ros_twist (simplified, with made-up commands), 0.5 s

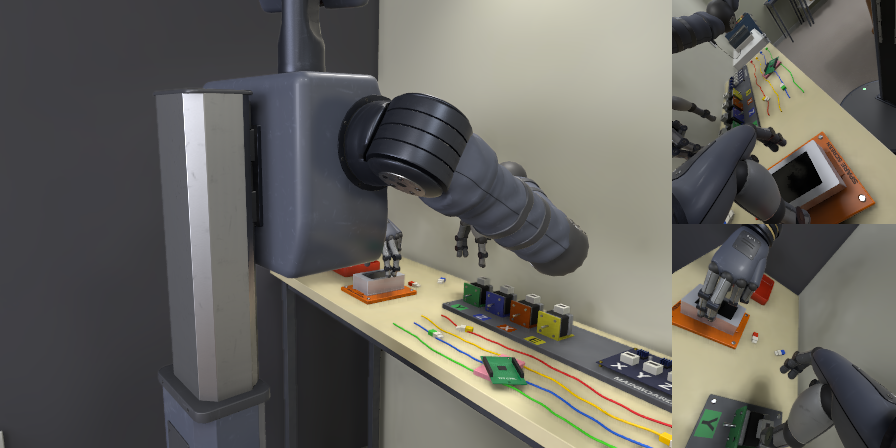R 580 81 115, 0 0 -100, 38 93 0, 75, tips 15 2 125, 24 92 126, 7 91 125, -10 40 66, -22 39 60. L 454 267 69, 0 0 -100, 12 99 0, 87, tips 15 4 124, 23 -98 125, 6 -98 125, -10 -40 66, -22 -39 59. Base. Camera -408 -682 440, 60 78 -20, 79 -61 0

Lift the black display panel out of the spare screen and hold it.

right_twist: {linear: {x: 0.000, y: 0.000, z: 0.000}, angular: {x: 0.00, y: 0.00, z: 0.00}}
right_gripper: {position: 0.075}
right_thumb: {thumb_x: 0.000, thumb_y: 0.000, thumb_z: 0.000}
right_index: {index_x: 0.000, index_y: 0.000, index_z: 0.000}
right_middle: {middle_x: 0.000, middle_y: 0.000, middle_z: 0.000}
right_ring: {ring_x: 0.000, ring_y: 0.000, ring_z: 0.000}
right_little: {little_x: 0.000, little_y: 0.000, little_z: 0.000}
left_twist: {linear: {x: 0.003, y: 0.002, z: -0.051}, angular: {x: 0.00, y: 0.00, z: -0.02}}
left_gripper: {position: 0.066}
left_thumb: {thumb_x: -0.002, thumb_y: -0.020, thumb_z: 0.000}
left_index: {index_x: 0.000, index_y: 0.017, index_z: 0.000}
left_middle: {middle_x: 0.000, middle_y: 0.016, middle_z: 0.000}
left_ring: {ring_x: 0.000, ring_y: 0.000, ring_z: 0.000}
left_little: {little_x: 0.000, little_y: 0.000, little_z: 0.000}
cmd_vel: {linear: {x: 0.000, y: 0.000}, angular: {z: 0.000}}
